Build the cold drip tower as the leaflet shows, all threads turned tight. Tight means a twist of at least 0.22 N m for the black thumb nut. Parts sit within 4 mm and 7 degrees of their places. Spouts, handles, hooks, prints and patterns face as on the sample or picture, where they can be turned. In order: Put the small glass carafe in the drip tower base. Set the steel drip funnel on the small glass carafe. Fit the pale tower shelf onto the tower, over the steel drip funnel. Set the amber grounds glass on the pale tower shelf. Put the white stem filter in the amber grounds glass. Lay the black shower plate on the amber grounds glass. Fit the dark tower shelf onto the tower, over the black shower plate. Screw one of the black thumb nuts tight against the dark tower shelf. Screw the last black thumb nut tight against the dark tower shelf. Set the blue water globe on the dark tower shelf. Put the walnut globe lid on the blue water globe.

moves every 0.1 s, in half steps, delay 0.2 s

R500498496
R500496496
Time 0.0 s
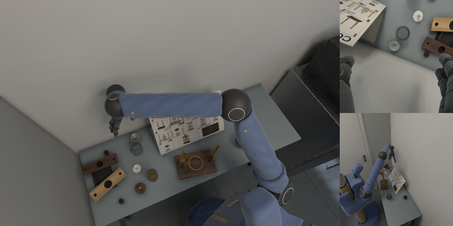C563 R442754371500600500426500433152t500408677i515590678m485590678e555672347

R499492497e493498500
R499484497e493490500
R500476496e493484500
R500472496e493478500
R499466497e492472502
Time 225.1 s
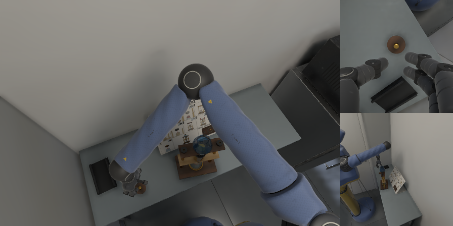C563 R450803300501600500469500405029t500473677i515525678m485525678e517657357

R502560497
R501528498
R501508498
hold
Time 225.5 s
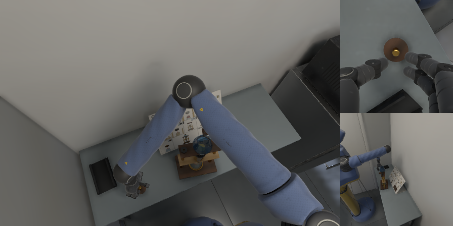C563 R450819300501600500469500405029t500473677i515525678m485525678e515667356

hold
R501512498
R501526498
R499534497
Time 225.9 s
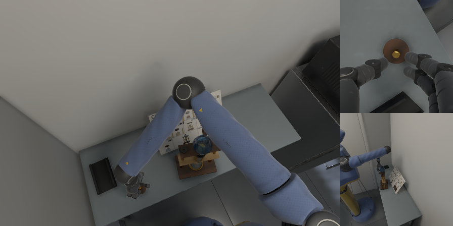C563 R450819301500600500469500405029t500473677i515525678m485525678e515668357

R499534497e494524498
R501528498
R501520498
R500510496
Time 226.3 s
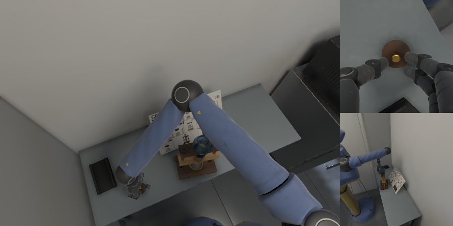C563 R450827301500600500469500405029t500473677i515525678m485525678e513673356

hold
R499498497
hold
Rt500504500i500496500m500496500
Rt500505500m500495500
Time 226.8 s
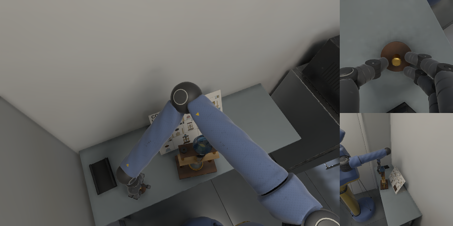C563 R451829301500600500469500405029t500473677i515525678m485525678e513674356

Rt500505500i500495500m500495500
Rt500505500i500495500m500495500
Rt500505500i500495500m500495500
Rt500505500i500495500m500495500
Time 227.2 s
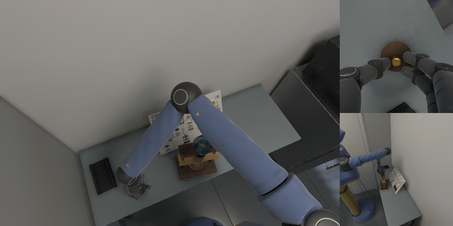C563 R451829301500600500469500405018t500479677i515520678m485519678e513674356

Rt500505500i500495500m500495500
Rt500500499i500500501m500495500
Rt500499500i500501500m500495500
Rm500495500
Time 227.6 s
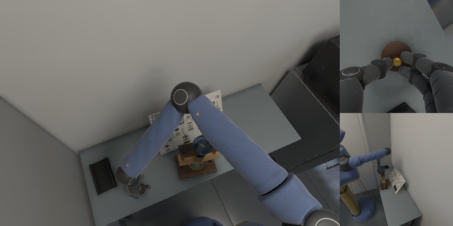C563 R451829301500600500469500405010t500483677i515517679m485514678e513674356

Ri500500499m500495500
Rt500503499i500496499m500499499
Rt500506498i500493498m500498498
Rt500508497i500492498m500497498
